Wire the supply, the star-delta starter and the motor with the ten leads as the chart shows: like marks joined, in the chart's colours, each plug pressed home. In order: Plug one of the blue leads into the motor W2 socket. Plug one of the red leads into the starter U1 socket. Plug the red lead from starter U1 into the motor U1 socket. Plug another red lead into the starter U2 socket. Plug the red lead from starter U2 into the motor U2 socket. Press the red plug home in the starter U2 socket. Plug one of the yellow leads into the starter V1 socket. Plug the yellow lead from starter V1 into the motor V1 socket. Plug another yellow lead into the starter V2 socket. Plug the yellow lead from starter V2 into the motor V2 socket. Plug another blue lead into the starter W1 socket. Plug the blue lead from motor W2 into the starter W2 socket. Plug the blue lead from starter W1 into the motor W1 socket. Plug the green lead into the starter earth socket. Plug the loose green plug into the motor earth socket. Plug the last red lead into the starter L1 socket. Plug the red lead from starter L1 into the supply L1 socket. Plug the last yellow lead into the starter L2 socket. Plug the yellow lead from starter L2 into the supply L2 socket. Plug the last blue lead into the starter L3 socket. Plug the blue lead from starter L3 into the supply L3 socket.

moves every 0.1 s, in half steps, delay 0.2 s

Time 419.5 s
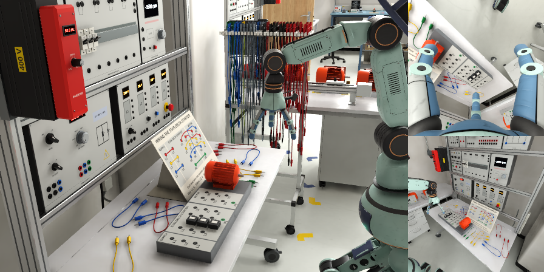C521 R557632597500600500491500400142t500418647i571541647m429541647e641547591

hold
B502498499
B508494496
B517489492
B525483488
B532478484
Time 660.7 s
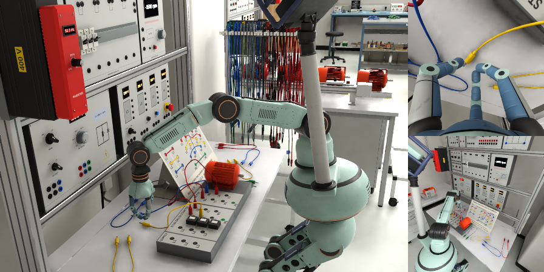C521 R439707585500600500467500406019t500466647i507504647m492505647e514613614

hold
R509520498
R516542496500502500500
R511546497
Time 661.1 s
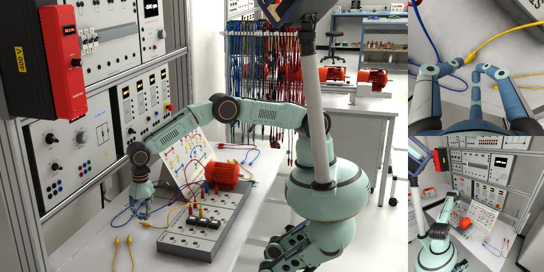C521 R439709585500600500466500406019t500466647i507504647m492505647e514613614

R504538499
R499530502
R499522502
R500510500
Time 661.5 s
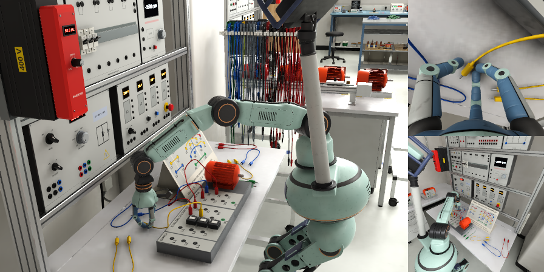C521 R441717585500600500466500406019t500466647i507504647m492505647e514617613

R502510501i500501500m499500500
Rt500501500i500502500m498501500
Ri500502501
Rt500504500i497498500m503498500
hold
Rt500505500
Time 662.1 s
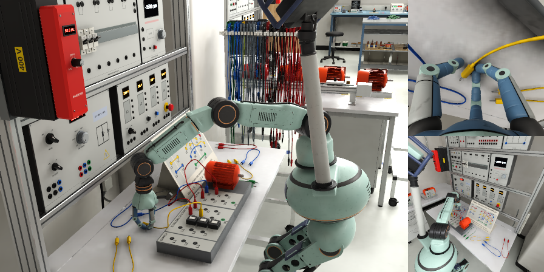C521 R441718585500600501466500406018t500467646i507504646m491505646e514617613

Rt500505500i498499500m504498500
Rt500504500
R501512502t500505500
Rt500505500
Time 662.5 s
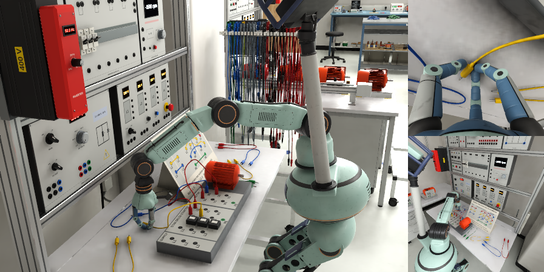C521 R441717584499600500466500406011t500473646i506502647m493503647e514617613

R504508501
R504504501t500501500i496500499m503499499
R502502501t500504498i491496495m509495495
R502498501t500508496i486493491m514492491
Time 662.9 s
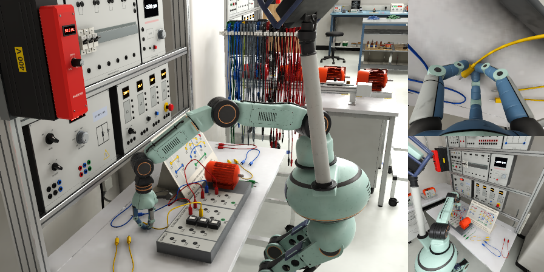C521 R441717585499600500466500406009t500477647i506502647m493504647e514617613

R502492501t500510496i485493490m515491490
R500482500t500510496i485493490m516492490
R500474500
R500472500
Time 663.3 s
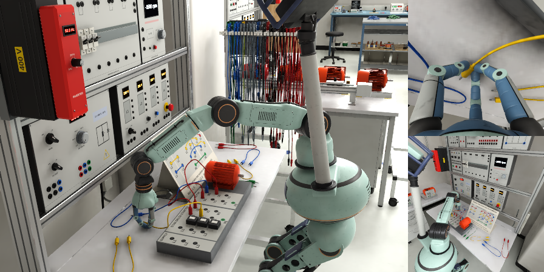C521 R441715585500600500466500406007t500478646i505501646m494502647e514615613

R500470500i485494491
R500470500
R500482500
hold
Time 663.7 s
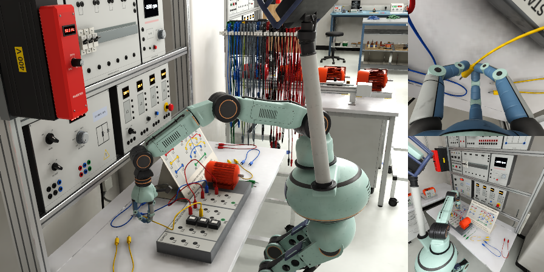C521 R441710585500600500466500406006t500478646i505500646m494502647e515612614

hold
R500500500
hold
hold
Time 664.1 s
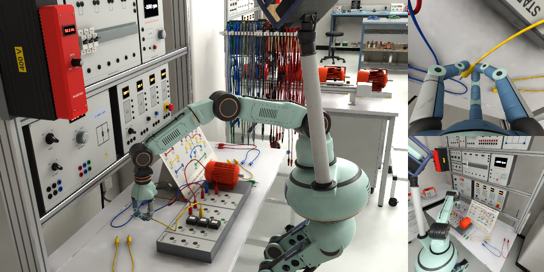C521 R441708585500600500466500406006t500478646i505501646m494502647e515611614

R500488500498504501500t500515493i478490484m521489484
R499470502493508502500t500516493i477489483m523488483
R501454504482522503500t500516492m523488482
R504444507469542505500t500511496i483493489m517491489
R504438507462554508500t500512495i482492488m518491488
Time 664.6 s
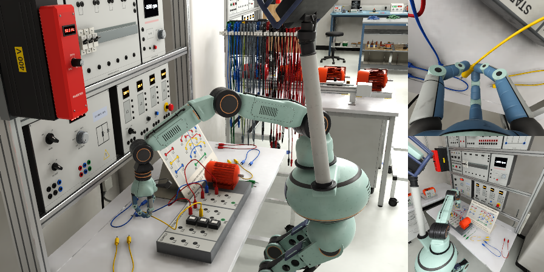C521 R441703585498600494458494410006t500479646i505500646m495502646e517605616

R504438507462558508500
R506438508464560508500t500514494i479491486m521489486
R506438508466560509500t500516492i477490483m523488483
R508438509469560507500t500511495i482493488m518491488
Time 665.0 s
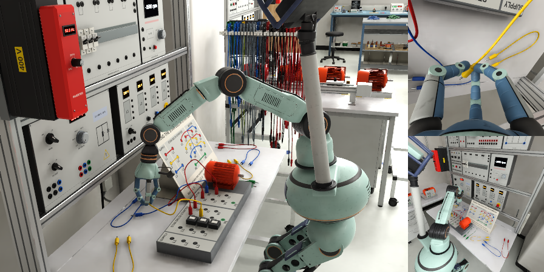C521 R442689586484594470426469441006t500479646i505500646m495502647e524587626

R512436508471562506500
R519436508473562507500t500512495i481492488m519490487
R527436508475562507500t500514494i479491486m521489485
R536436511475564507500t500516493i477489483m523488483
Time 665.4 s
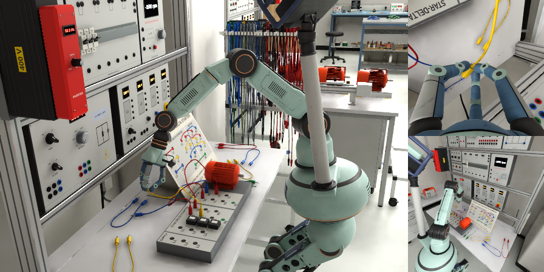C521 R444675587463585463411456489006t500479646i505500646m495502647e535572631

R545438511474564509500t500517492i476489482m524487482
R555442512474562511500
R562446514470560510500
R572456517467558511500
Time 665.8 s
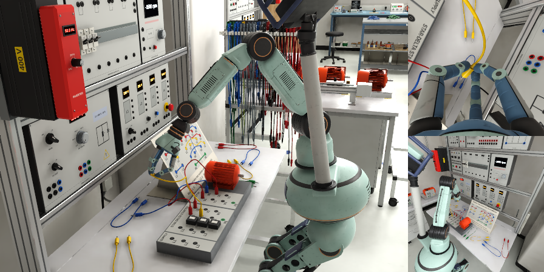C521 R451662590443576469419453534005t500479646i505500646m495502647e547562633

R578472517465556513500
R585492511462556509500
R588514505460558507500
R584540498465560504500
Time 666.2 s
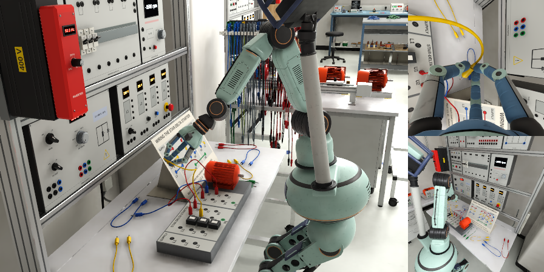C521 R470654594424563481452466580005t500479646i505500646m495502647e567551636

R577564494472562502500
R575576495484564504500
R575578501496566507500
R576574512509566513500
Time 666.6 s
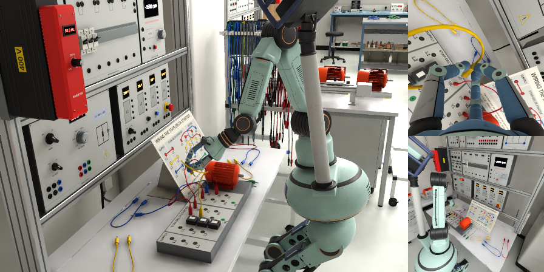C521 R485663595419559501489483598005t500479646i505500646m495502647e566552630

R574570524517564520500
R567564535525558528500
R560562543530552538500
R544566549528542540500
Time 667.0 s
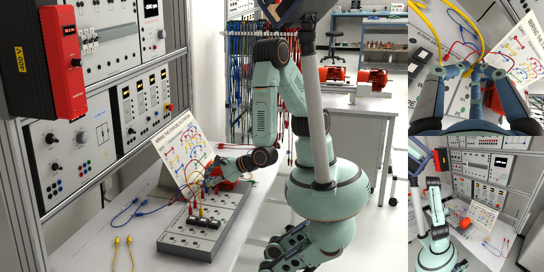C521 R503679602423543548542478588005t500479646i505500646m495502647e553570597

R518570553523530534500
R497562551514520523500
R485544535t500514494i479491485m521489485
R486526519t500511495i482493488m518491488
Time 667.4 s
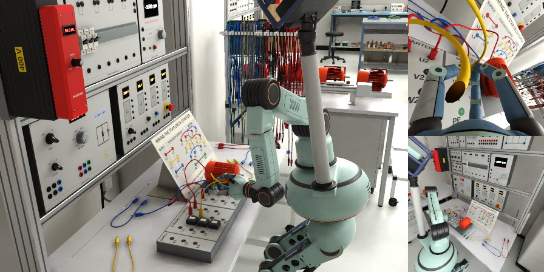C521 R508692613430515570567480571005t500479646i505500646m495502647e541597580

R494510507500500500500
R498504501
hold
hold
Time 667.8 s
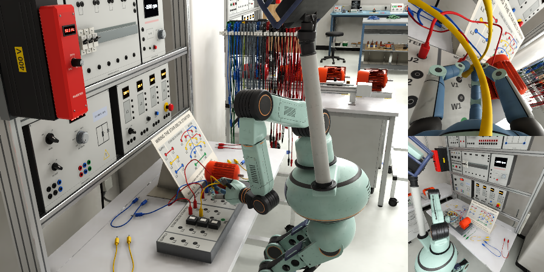C521 R506695616431514571568480571006t500479646i505500646m495502647e538601580

R500498500499500498500
R499490502492500491500
R496482505484500485500
R493470508472500475500t500512495i481492487m519490487
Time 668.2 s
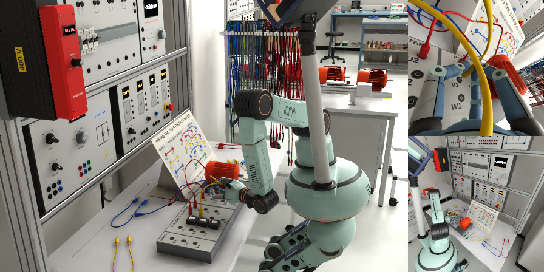C521 R506695616431516571568480571006t500479646i505500646m495502647e538601580

R491462510461500463500
R488458511453500455500t500514494i479491485m521489485
R488458511452500452500t500516493i477490483m523488483
R491468510453500455500t500517492i476489482m524487482
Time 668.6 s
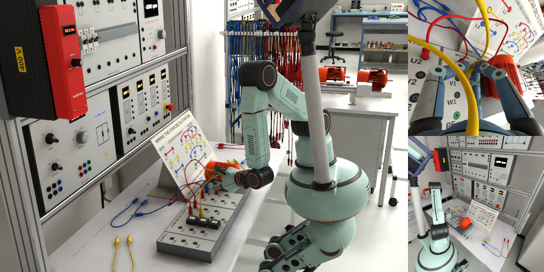C521 R504688618440552561562482576006t500478646i505500646m495502647e546572602

R494478507456500460500
R495488503465500469500
R496494501477500481500
R498500499492502493500t500514494i479491485m521489485
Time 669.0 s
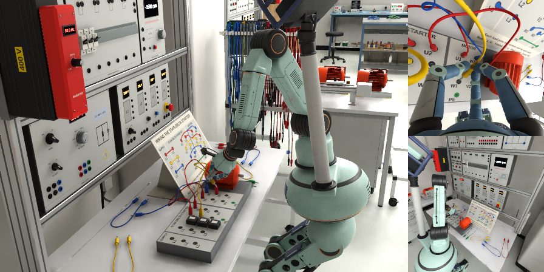C521 R504684619459581542558488580005t500479646i505500646m495502647e556558621

R500504500505504506500t500511495i482493488m518491488
R503510497514504515500
R504512495522502523500
R506516493529500528500
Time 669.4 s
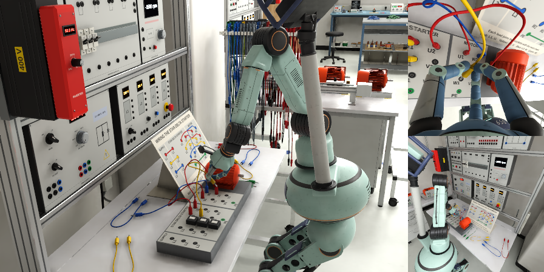C521 R504685619460582542560489579006t500479646i505500646m495502647e556558623

R506520493533500531500t500513495i481492488m519490487
R506522493536500534500t500514493i479491485m521489484
R507522492537500536500t500516492i477490483m523488482
R507524492535500536500t500517492i476489482m524487482
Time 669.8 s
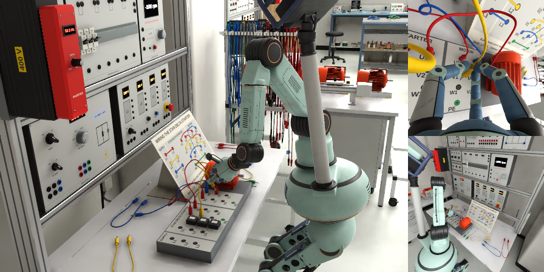C521 R504688618446563556562486577006t500478646i505500647m495502647e550565612

R506524493534500533500
R506522495531500528500
R506520495526500524500
R505518497520500518500
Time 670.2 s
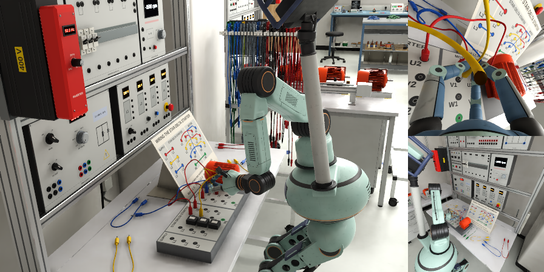C521 R505692617433528569567483572005t500479646i505500646m495502647e540589587

R503514497514498510500
R502510499t500512495i482493488m518491488
R500506500501500502500t500511495
R500502500
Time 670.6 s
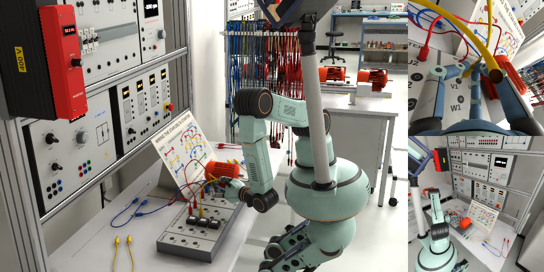C521 R506694616430514570568482571005t500479646i505500646m495502647e538600581

hold
hold
hold
R498510506
R495516509
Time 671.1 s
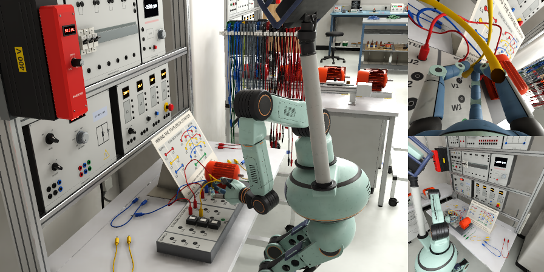C521 R506695616430513571568482571006t500479646i505500647m495502647e538601580

R495514509
R498510508
R498506506
R499504504
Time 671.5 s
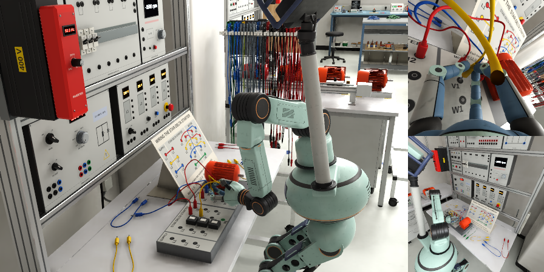C521 R505698618431513571568482571006t500479646i505500647m495502647e536604581

R499504502
R500504500
R501502498
hold
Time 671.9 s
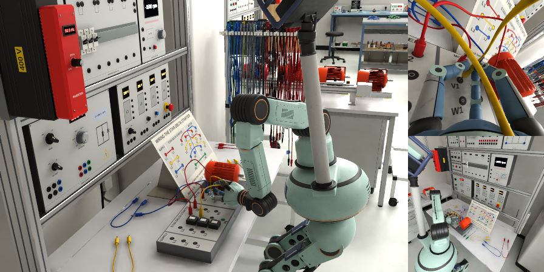C521 R505699618431513571568482571006t500479646i505500647m495502647e535605581

hold
hold
hold
hold
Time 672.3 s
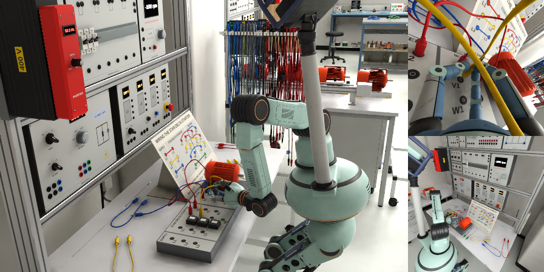C521 R505699618431513571568482571006t500479646i505500647m495502647e536605581

R500504500t500514494i479491486m520489485
R502506501t500516493i476490483m523488483
R502506499499500498500t500517492i476489482m524487482
R504506495497500497500t500519491i473488479m526486479
R506504495497500497500t500521489i471486475m529484475
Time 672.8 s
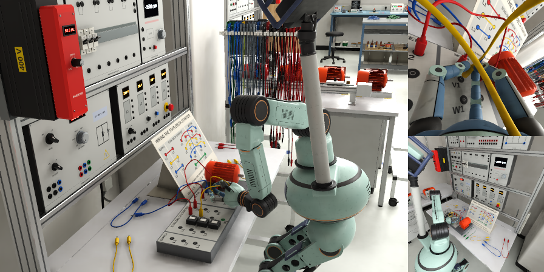C521 R505699618431513571568482571005t500479646i505500647m495502647e535606580

R506504495495500494500t500524487i468485472m531483472
R502504499490500491500
R500504500487500488500
R500502500491500489500
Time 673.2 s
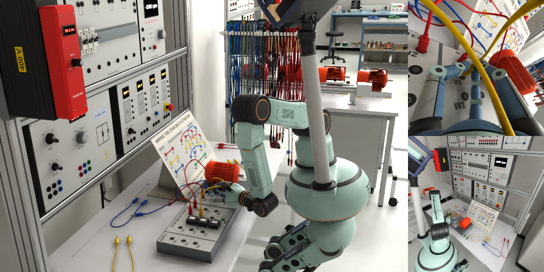C521 R506700617431517570568482571005t500479646i505500646m495502647e537604580

Rt500521489i471486476m528484475
Rt500523487i469485472m531483472
hold
hold
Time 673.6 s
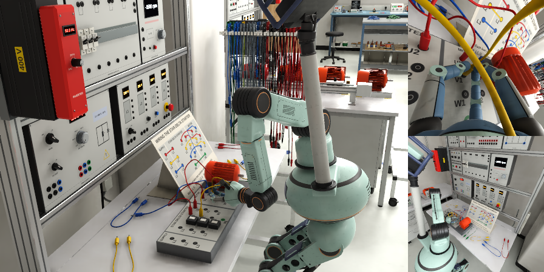C521 R506701617432525569567482572005t500479646i505500646m495502647e537599583

R500502500t500527484i465483466m535481465
R500504500t500528483i464482464m536480463
R500506500495500496500
R499510502490500491500
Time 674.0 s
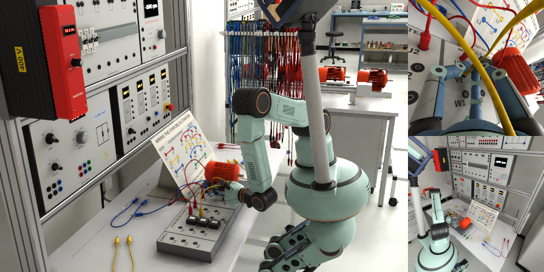C521 R506701617432525569567482572004t500480645i505500646m496502647e537600582

R499514502490500491500
R498516499
R498514499
hold
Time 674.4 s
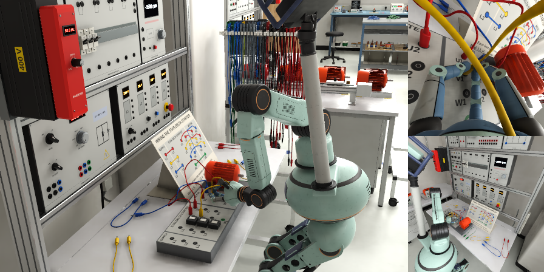C521 R506703618433532568566483573004t500480645i505500646m496502646e537597584

hold
R500506500
R500502500
R498502499
R498502499
